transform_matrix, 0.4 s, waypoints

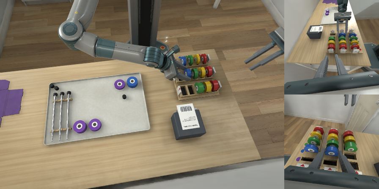R 607 66 50, 4 75 -66, 100 -5 0, 54. L 682 314 166, 9 -66 -74, -99 -12 0, 28. Base. Camera 1021 -265 786, -42 10 -90, 20 98 2
right matrix: 0.037 0.999 0.035 0.607 0.664 -0.051 0.746 0.066 0.747 -0.004 -0.665 0.050; gripper: 0.054
left matrix: 0.088 -0.992 0.085 0.682 -0.739 -0.122 -0.663 0.314 0.668 -0.005 -0.744 0.166; gripper: 0.028
base: 0.000 0.000 0.000

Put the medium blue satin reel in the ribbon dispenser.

right matrix: 0.037 0.999 0.036 0.607 0.664 -0.051 0.746 0.066 0.747 -0.004 -0.665 0.047; gripper: 0.069
left matrix: 0.088 -0.992 0.086 0.682 -0.739 -0.122 -0.663 0.314 0.668 -0.005 -0.744 0.166
